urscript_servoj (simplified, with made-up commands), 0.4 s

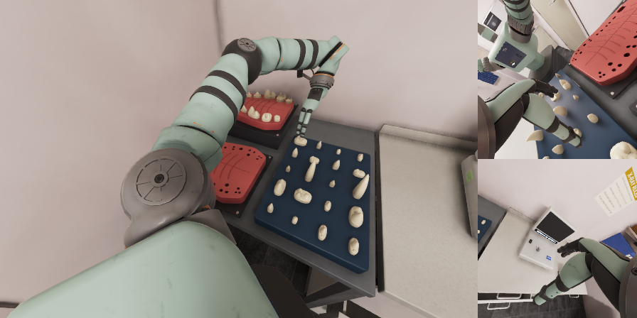R joints 147 67 -91 83 -109 115 -171, 429 -173 489, 0 0 -100, 100 0 0, 81, tips 13 -10 103, 18 89 104, 3 90 105. L joints 101 64 -105 58 -94 140 -15, 481 361 143, 3 -2 -100, 87 49 2, 81, tips 13 10 103, 20 -89 104, 6 -90 105. Torso joints 306. Base. Head 58 44. Camera 70 71 467, 33 62 -71, 85 -52 -6
right: servoj([2.5610, 1.1659, -1.5832, 1.4560, -1.9077, 2.0115, -2.9813])
right: rq_move(0)
right: set_thumb([0.013, -0.010, 0.103])
right: set_index([0.018, 0.089, 0.104])
right: set_middle([0.003, 0.090, 0.105])
left: servoj([1.7556, 1.1255, -1.8296, 1.0128, -1.6449, 2.4427, -0.2541])
left: rq_move(0)
left: set_thumb([0.013, 0.010, 0.103])
left: set_index([0.020, -0.089, 0.104])
left: set_middle([0.006, -0.090, 0.105])
set_torso([0.306])
set_base([0.000, 0.000, 0.0000])
set_head([1.0207, 0.7615])

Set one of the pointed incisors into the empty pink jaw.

right: servoj([2.5580, 1.1669, -1.5823, 1.4598, -1.9074, 2.0085, -2.9779])
left: servoj([1.7481, 1.1208, -1.8356, 1.0013, -1.6865, 2.4915, -0.2842])
set_torso([0.308])
set_base([0.000, 0.000, -0.0001])
